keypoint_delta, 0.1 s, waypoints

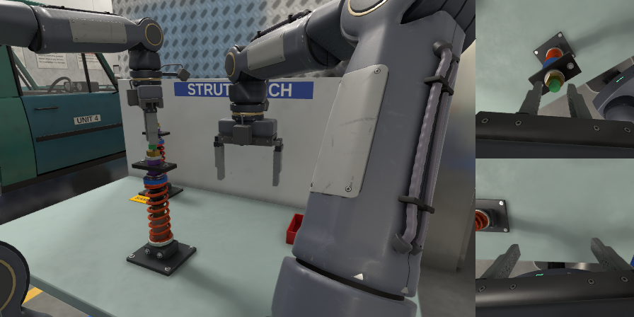R 20 196 561, 0 100 0, 95 0 -33, 110. L -205 131 658, 0 100 0, 41 0 -91, 38. Base. Camera 455, 0 27 96, 100 1 0

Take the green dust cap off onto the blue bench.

R500500500501500500501500500 L499514499501499501501499501 B500500500
